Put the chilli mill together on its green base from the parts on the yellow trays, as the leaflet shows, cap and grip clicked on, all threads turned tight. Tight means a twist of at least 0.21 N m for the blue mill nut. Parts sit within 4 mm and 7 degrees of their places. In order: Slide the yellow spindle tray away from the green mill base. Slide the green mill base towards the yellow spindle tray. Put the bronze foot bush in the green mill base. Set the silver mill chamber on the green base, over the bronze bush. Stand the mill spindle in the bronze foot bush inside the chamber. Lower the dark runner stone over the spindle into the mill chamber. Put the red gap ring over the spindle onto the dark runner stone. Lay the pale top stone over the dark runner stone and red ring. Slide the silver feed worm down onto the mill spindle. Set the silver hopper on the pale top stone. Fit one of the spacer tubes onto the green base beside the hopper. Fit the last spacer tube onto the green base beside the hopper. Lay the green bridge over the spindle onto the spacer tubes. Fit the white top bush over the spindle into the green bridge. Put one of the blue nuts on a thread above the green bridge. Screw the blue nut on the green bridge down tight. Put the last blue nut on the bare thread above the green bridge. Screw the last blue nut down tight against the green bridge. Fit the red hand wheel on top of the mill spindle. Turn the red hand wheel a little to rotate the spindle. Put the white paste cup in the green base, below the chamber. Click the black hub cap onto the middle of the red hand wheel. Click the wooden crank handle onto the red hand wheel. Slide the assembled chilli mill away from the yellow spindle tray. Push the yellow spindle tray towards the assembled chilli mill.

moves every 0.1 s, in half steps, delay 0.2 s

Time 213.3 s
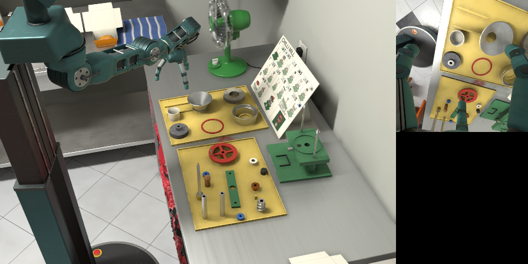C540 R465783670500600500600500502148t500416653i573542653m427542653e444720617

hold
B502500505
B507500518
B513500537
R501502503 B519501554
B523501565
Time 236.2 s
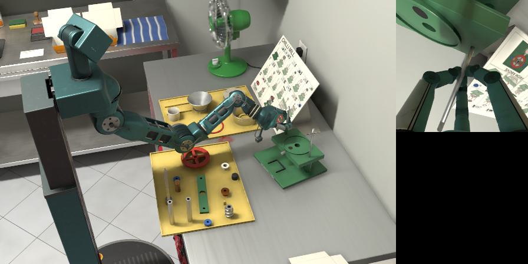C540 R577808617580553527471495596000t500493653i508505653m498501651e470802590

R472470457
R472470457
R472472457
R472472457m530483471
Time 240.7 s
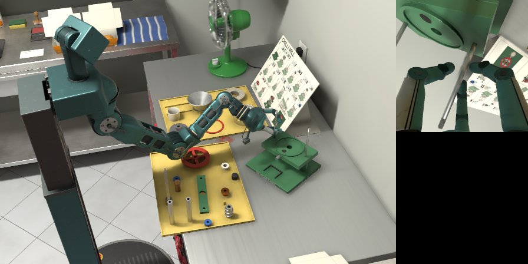C540 R566806612580554525473496596030t500477653i520512653m480512653e465809588

R456470487
R459472487
R466476488
R480486494501500499500
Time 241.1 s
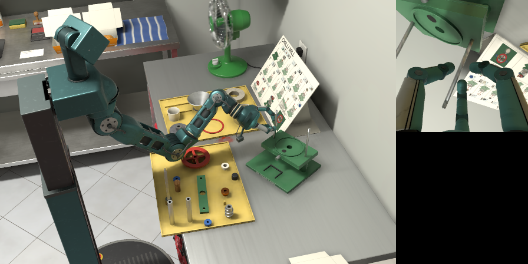C540 R557801609580554525473496596030t500477653i520512653m480512653e462812588

hold
R500500500500500500500
hold
R500498500
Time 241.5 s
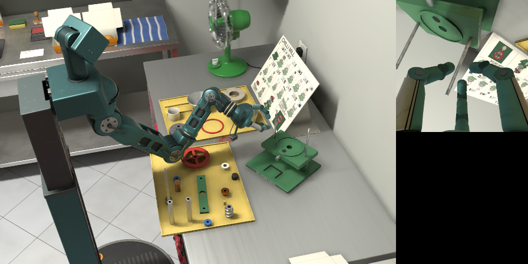C540 R554798608581554525473495596030t500477653i520512653m480512653e461812588

R500490500e500490500
R500474500e500474500
R500460500e500460500
R499458499e499458499
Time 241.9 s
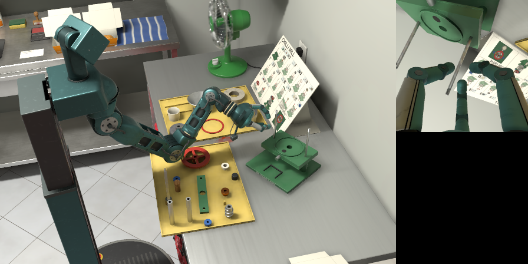C540 R554797608580554525473496596030t500477653i520512653m480512653e461810588

R500468500e499468499
hold
hold
hold
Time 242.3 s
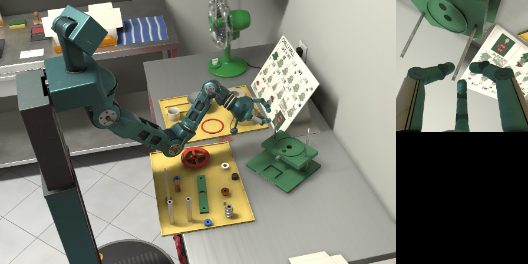C540 R554789608581554525473496596030t500477653i520512653m480512653e461803588

R500498500
hold
R499494499
R500476500
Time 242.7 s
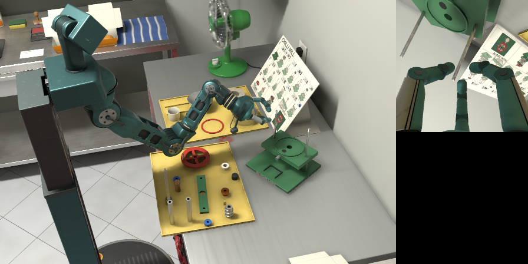C540 R554789608580554525473496596030t500477653i520512653m480512653e461803588

R504460496t500501500i499500500m501500500
R520458483500504500500
R537476467500510497500
R553510451500514497500
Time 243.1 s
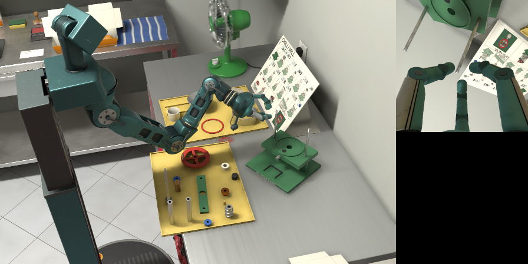C540 R555783607581554524474496596029t500477653i520511653m480511653e465800589

R559540443500514497500
R560556439500516497500
R556556440501516496500
R552554439501514496500
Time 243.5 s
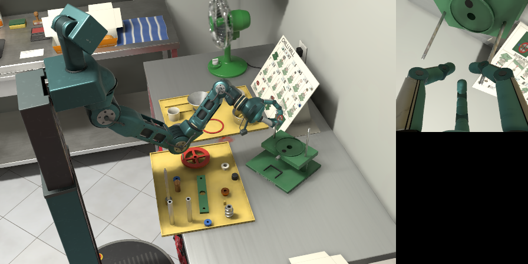C540 R567789596584552516484496599028t500478653i519511653m480511653e468799584

R546550441500512497500
R536542454500510497500
R525530468500508497500
R510516485
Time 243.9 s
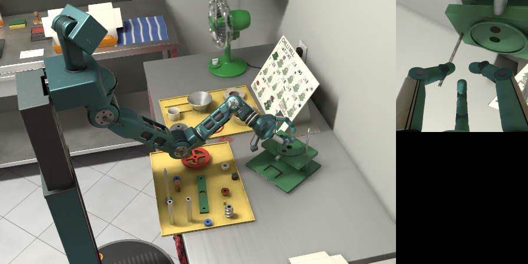C540 R577799584586551509492496600028t500478653i519511653m480511653e470799579

hold
R499500501
hold
R504502501
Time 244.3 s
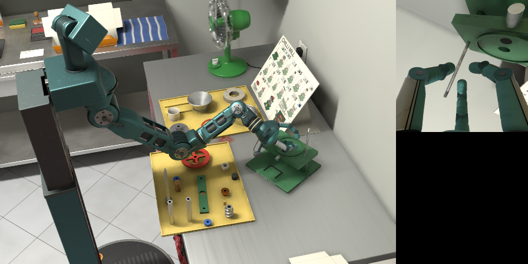C540 R578801582586550507494496600028t500478653i519511653m480511653e470799578

R516508502
R527514502
R533516502
R533516502
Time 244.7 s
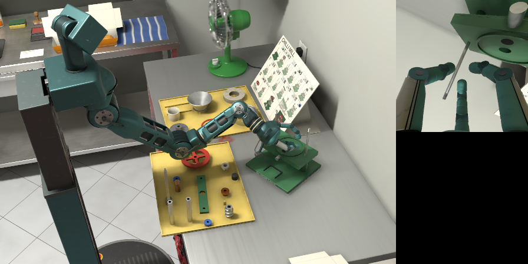C540 R581803582586550507494496600028t500478653i519511653m480511653e471798578

R531514503
R525516503
R525514503
R525516503
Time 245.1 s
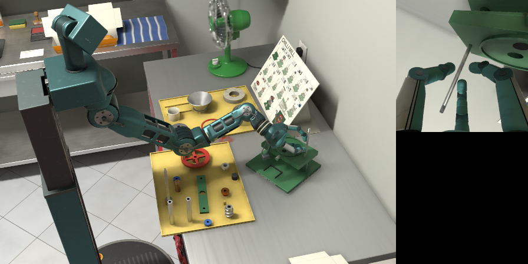C540 R587806583586550507494496600028t500478653i519511653m480511653e475793579

R527514502
R523514500
R514506500
hold
